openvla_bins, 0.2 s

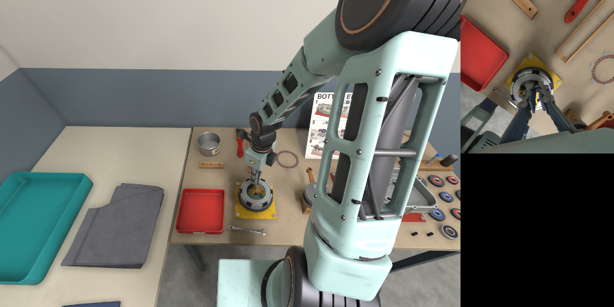R 94 92 745, 0 63 77, 57 -64 52, 9. Base. Camera 753, 0 -63 -77

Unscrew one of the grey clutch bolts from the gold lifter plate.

128 128 128 128 124 123 0 128 128 128
